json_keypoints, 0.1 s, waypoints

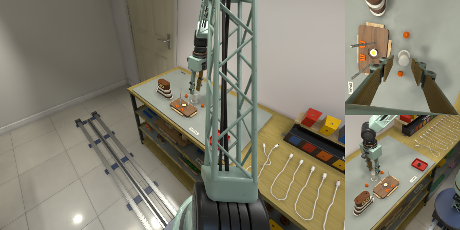R 598 -587 121, 0 2 -100, 1 -100 -2, 56. Camera 41 153 727, 53 -50 -68, -68 -73 0
{"arm": {"points": [598.1, -589.4, 240.8, 597.2, -549.5, 121.5, 598.0, -625.1, 120.1]}}

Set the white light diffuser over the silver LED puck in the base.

{"arm": {"points": [597.6, -591.8, 240.1, 597.4, -553.6, 120.2, 598.4, -629.1, 119.9]}}
